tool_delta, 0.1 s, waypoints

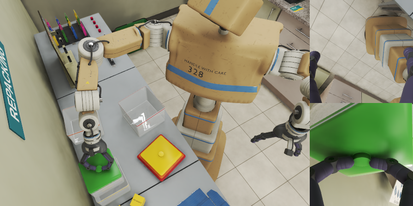R -253 865 261, 1 87 -49, 100 -1 0, 21, tips 0 -18 130, 0 19 132. L 412 773 311, 0 100 0, -93 0 37, 126, tips 0 75 146, 0 -74 147. Base. Camera 1925, -3 83 55, 100 4 0

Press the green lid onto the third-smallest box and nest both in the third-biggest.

R508500516500499500486t500523481i500465473 L500501500 B501501501
